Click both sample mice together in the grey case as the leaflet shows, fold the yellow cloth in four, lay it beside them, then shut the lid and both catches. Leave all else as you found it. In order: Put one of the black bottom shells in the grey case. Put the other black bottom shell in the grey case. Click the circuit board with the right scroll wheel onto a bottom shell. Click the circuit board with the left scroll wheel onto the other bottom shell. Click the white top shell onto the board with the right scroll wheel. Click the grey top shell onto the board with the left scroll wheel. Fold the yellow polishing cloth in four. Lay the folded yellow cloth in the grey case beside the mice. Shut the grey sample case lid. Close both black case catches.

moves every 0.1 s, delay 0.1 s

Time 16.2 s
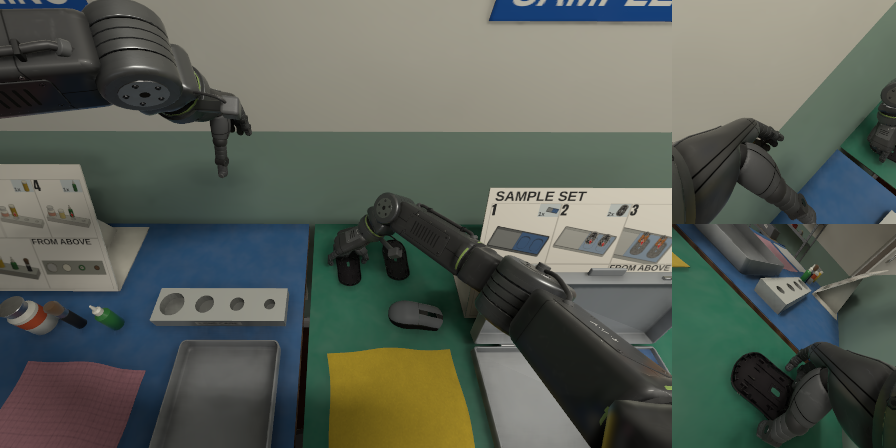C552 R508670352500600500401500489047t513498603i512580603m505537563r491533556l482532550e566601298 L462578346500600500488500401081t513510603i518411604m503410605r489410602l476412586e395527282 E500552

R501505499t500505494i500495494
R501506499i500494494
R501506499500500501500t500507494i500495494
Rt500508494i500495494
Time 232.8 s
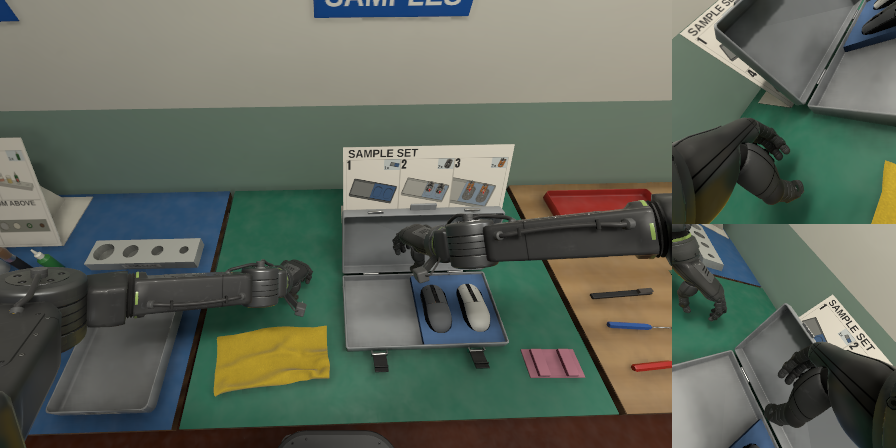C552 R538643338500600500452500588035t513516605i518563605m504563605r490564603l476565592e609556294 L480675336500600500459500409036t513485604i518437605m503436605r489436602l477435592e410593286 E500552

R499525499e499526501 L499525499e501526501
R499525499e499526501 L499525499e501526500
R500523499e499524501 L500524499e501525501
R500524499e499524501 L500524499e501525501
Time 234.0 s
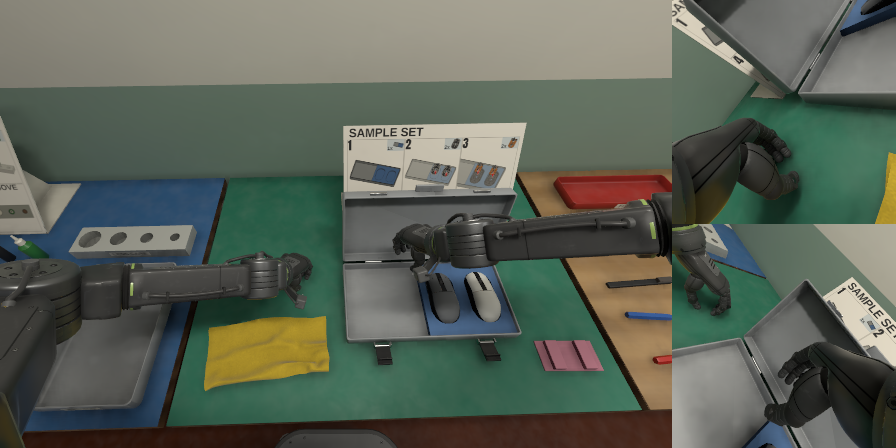C552 R538642339500600500452500588035t513516605i518563605m504563605r490564603l476565592e609557295 L480670338500600500460500409018t513473602i517443605m503440604r489436602l477435592e409591287 E500552

R499499499
hold
hold
R494492496500497500500t500499500i500501500m500501500r500501500l500501500
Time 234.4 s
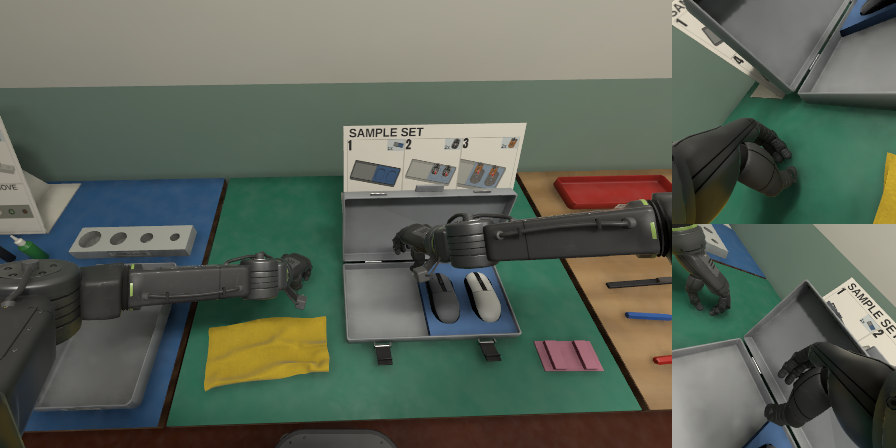C552 R538642339500600500452500588035t513516605i518563605m504563605r490564603l476565592e609557295 L480670337501600500460500409014t514469602i517445604m503441604r489436602l477435592e409591287 E500552

R486485491500493500500t500493500i500507500m500507500r500506500l501506500e498495502 Lt499504501i500498500m500498500r500499500l500499500
R472483484500488500500t500490500i500510500m500510500r500509500l501507500e494497506 Lt499514503i500491501m500493501r500495500l500495500
R460486478500485500500i500508500 Lt499523503i501484501m500488501r500491500l501493500
R450491473499482500500 Lt499522502i501485501m500488501l500492500
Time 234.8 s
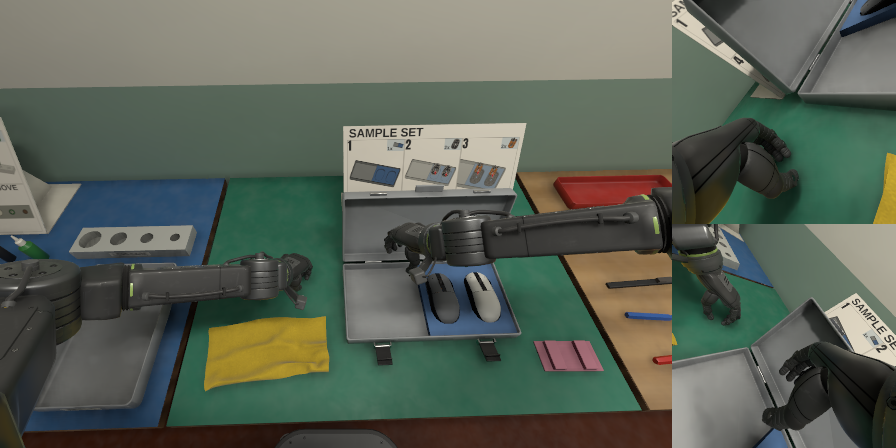C552 R532638335500600500444500583049t512509605i518571605m504570605r490570603l477571592e608556295 L480670337500600500460500409025t513476604i517440605m503437605r489434602l477432592e409591287 E500552

R445496471499481500500 L499499500i501489500
R443500469499481500500 L498493498501504500500i500495500m500496500r500498500
R443502469500481500500e461505526 L495485497501508500500i500499500
R443503469500480500500 L491474492501513500500
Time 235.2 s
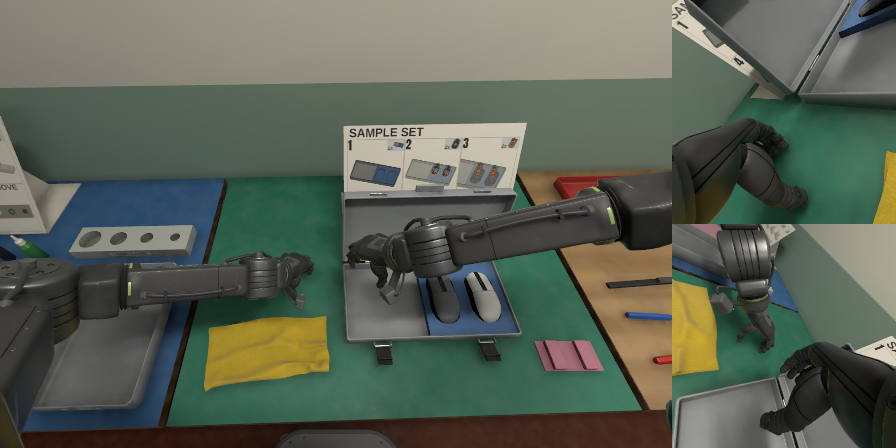C552 R514637325501600499427501568054t513506605i518573605m504573605r490573603l477573592e599557302 L480668337500600500458500409054t512494605i518427605m503427606r489427602l477425592e409591287 E500552

R443504468500480500500 L485467487500516500500
R443505468499480500500 L477466481500519499500
R444506468499481500500e448505519 L471469477500521499500
R444507469500481500500e444505516 L466474473500521499500
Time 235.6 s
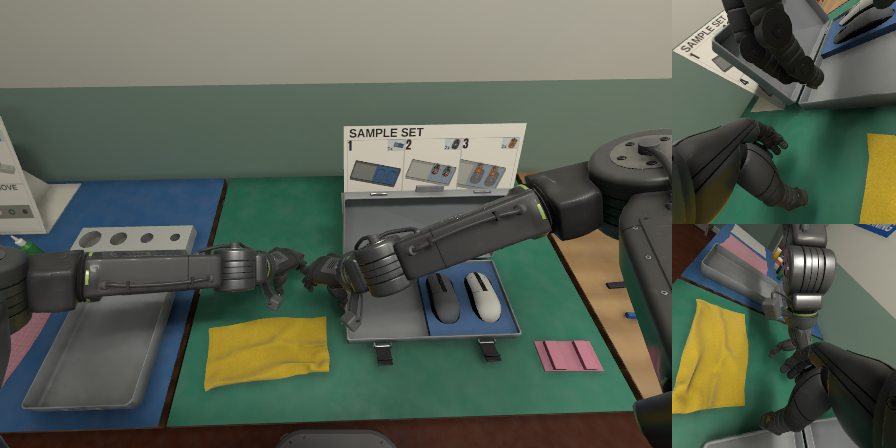C552 R495639314502600499413502549054t513506605i518573605m504573605r490573603l477573592e583559310 L475658332501600501441501419055t512495605i518427606m503427605r489427602l477425592e401582286 E500552

R444508469500481500500e447509512 L464480470500522500500
R444508469500480500500e452521506 L462485468500522500500
R445509469500480500500e452527501 L461489467500522500500
R446509470500481500500e449520499 L461492467499522499500e483457486
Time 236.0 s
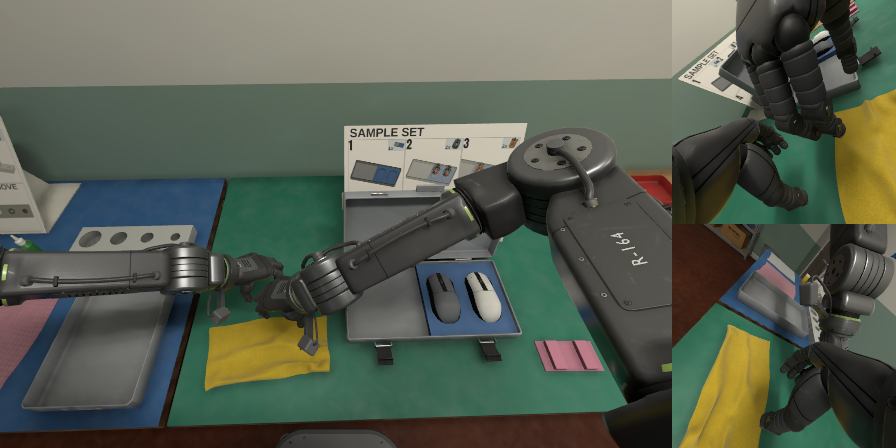C552 R476641303503600499404503527054t513506605i518573605m504573605r490573603l477573592e565562314 L462651322501600502422502438055t512495605i518427606m503427605r489427602l477425592e390568278 E500552

R448510471500482501500e448516496 L462494468499521499500e490455494
R455511475500484501500e457516494 L466497474500517500500e493466493
R464510479500486501500e467521491 L472500480501513500500e489487485
R470510483500489500500e474523490 L478502482500512500500e486507472
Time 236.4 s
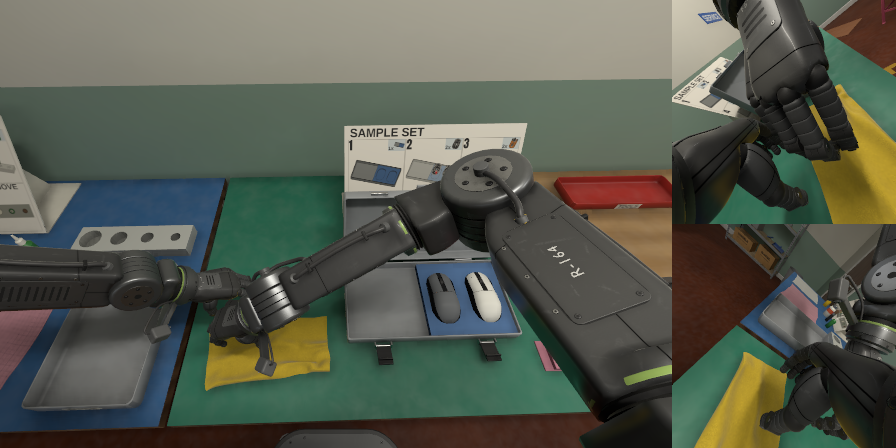C552 R458645293503600500400503506054t513506605i518573605m504573605r490573603l477573592e547569313 L450649312503600502409503458055t512495605i518427606m503427605r489427602l477425592e385555273 E500552

R472511484501489500500e476525488 L480503481499513500500e484518465
R469515482501488500500e473529485 L478508480500514500500e487522464
R469518482500487501500e473531481 L478513481500514500500e490520474
R476520486500489501500e480530481 L484517486500512500500e496517487
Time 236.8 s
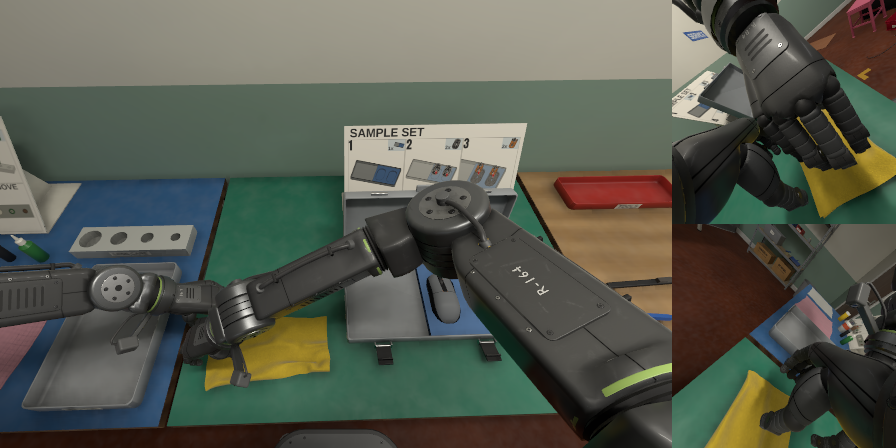C552 R448650287504600500400504492054t513506605i518573605m504573605r490573603l477573592e538577309 L442651306503600501404503472055t512495605i518427606m503427605r489427602l477425592e380558262 E500552

R485517491500492501500e488526484 L491515492500510500500
R494511496 L498510496
R499505498
R501501499
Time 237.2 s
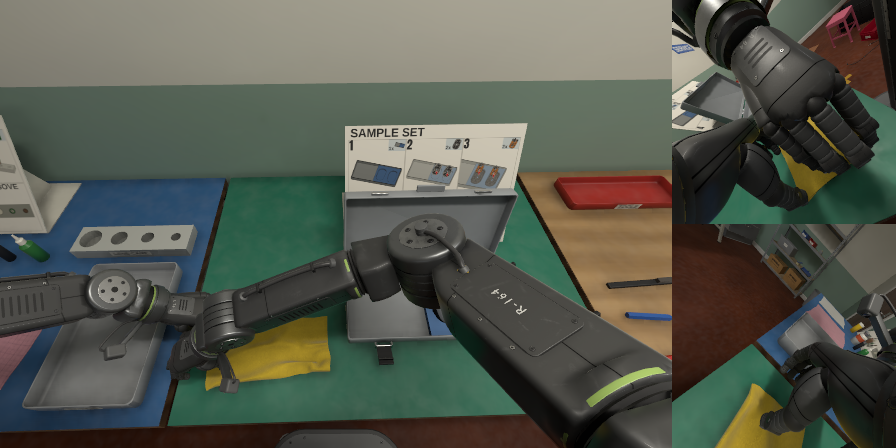C552 R442655284504600500402504483054t513506605i518573605m504573605r490573603l477573592e533586303 L439657303504600501402504483055t512495605i518427606m503427605r489427602l477425592e380563259 E500552

hold
hold
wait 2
R502499500
R503499499 L501499500
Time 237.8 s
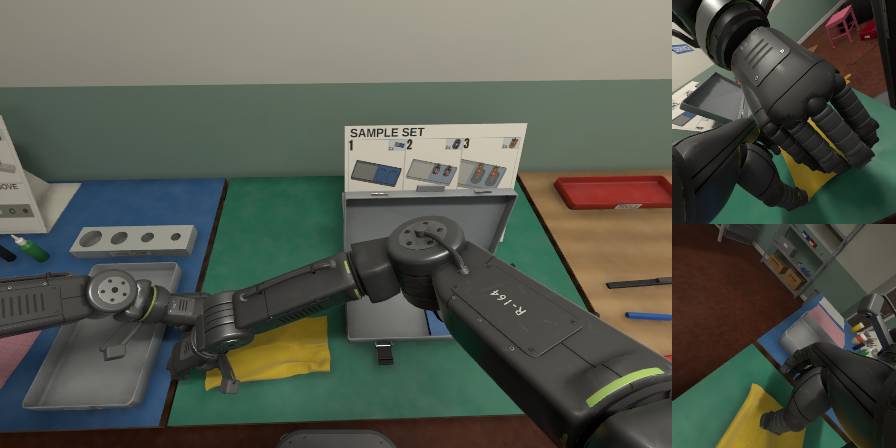C552 R442656284503600500402503483054t513506605i518573605m504573605r490573603l477573592e533587303 L439657303504600501402504483055t512495605i518427606m503427605r489427602l477425592e380563259 E500552

hold
hold
hold
R501506500e500509495 L503506500500501500500
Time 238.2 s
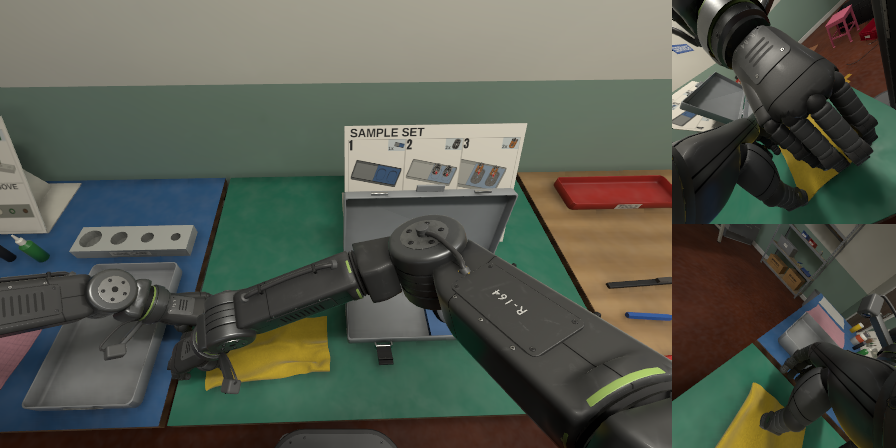C552 R443655284503600500402503483054t513506605i518573605m504573605r490573603l477573592e533587303 L439657303504600501402504483055t512495605i518427606m503427605r489427602l477425592e380563259 E500552

R501514502500501500500e502519490 L504513502
R501524502500503500500e503528484 L505521503500502500500
R502529502e502530481 L504526504500503500500
R501528501501502500500e501529480 L503526503
